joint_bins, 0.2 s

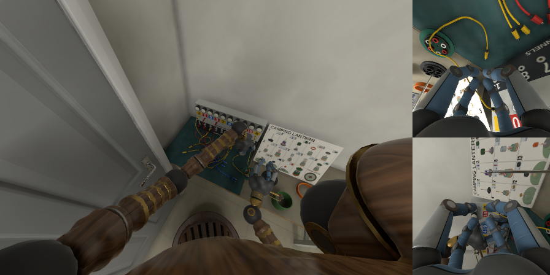R joints -15 -51 2 124 -102 -52 -24, 372 -409 215, 80 -60 0, 42 57 -71, 36, tips 0 -28 179, 27 0 179, 0 28 179, -27 0 179. L joints -29 35 -34 71 28 -80 -67, 542 -378 111, 3 -37 -93, 62 73 -27, 19, tips 0 19 178, 19 0 179, 0 -20 179, -20 0 179. Torso joints 511. Base. Head -10 54. Camera 105 -17 945, 57 -10 -81, -18 -98 0

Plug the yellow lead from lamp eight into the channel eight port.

128 128 128 128 128 128 128 47 128 128 128 128 128 128 128 128 128 128 128 128 127 127 127 117 129 139 122 25 128 128 128 128 128 128 128 128 128 128 128 128 128 128 128 128 128 128
